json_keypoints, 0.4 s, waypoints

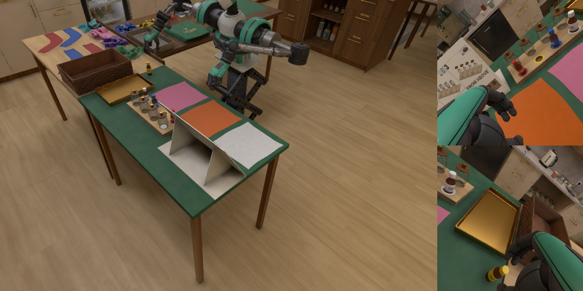R 441 -305 984, 0 0 -100, 100 -8 0, 37, tips 15 21 124, 24 73 125, 6 73 126, -10 41 66, -21 39 59. L 403 267 992, -1 1 -100, -100 1 1, 30, tips 15 -24 125, 24 -70 125, 6 -69 125, -10 -41 66, -21 -39 59. Base. Camera 1244 1250 1792, -48 -54 -69, -76 65 2
{"right": {"points": [441.1, -305.1, 1103.9, 412.9, -303.1, 983.9, 469.5, -307.3, 983.9], "thumb": [14.6, 21.1, 124.3], "index": [23.6, 73.1, 125.3], "middle": [5.9, 72.8, 125.6], "ring": [-9.9, 40.5, 65.6], "little": [-21.5, 39.3, 59.1]}, "left": {"points": [403.7, 265.6, 1112.4, 377.9, 267.0, 992.5, 428.0, 266.5, 992.2], "thumb": [15.3, -24.2, 124.7], "index": [23.7, -69.8, 125.2], "middle": [5.9, -68.9, 125.4], "ring": [-9.9, -40.6, 65.8], "little": [-21.1, -39.3, 59.3]}, "base": [0.0, 0.0, 0.000]}

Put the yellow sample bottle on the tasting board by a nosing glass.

{"right": {"points": [468.7, -333.1, 1082.1, 440.3, -329.2, 962.1, 497.0, -337.1, 962.1], "thumb": [14.7, 20.9, 124.3], "index": [23.5, 73.4, 125.3], "middle": [5.9, 72.9, 125.6], "ring": [-10.0, 40.6, 65.7], "little": [-21.0, 39.2, 58.6]}, "left": {"points": [403.6, 265.7, 1112.3, 378.0, 267.1, 992.5, 428.0, 266.6, 992.2], "thumb": [15.5, -23.7, 124.7], "ring": [-10.0, -40.6, 65.9], "little": [-21.2, -39.5, 58.4]}, "base": [0.0, -0.3, 0.000]}
